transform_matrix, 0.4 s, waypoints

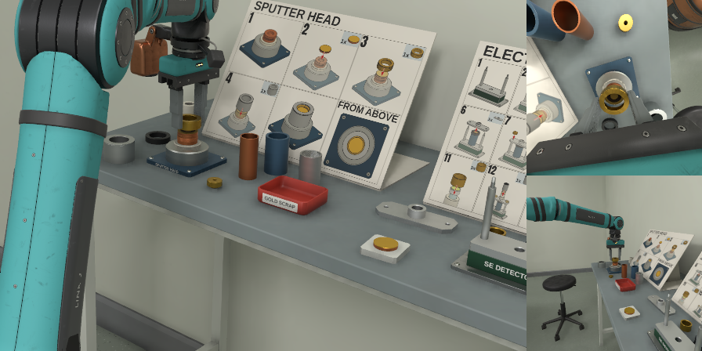R 694 470 87, 0 0 -100, -99 -10 0, 47. Camera -288 -718 600, 66 66 -37, 72 -69 5
matrix: 0.103 -0.995 -0.003 0.694 -0.995 -0.103 0.003 0.470 -0.004 0.003 -1.000 0.087; gripper: 0.047

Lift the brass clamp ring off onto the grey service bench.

matrix: -0.166 -0.986 -0.004 0.690 -0.986 0.166 0.003 0.491 -0.002 0.004 -1.000 0.097; gripper: 0.037
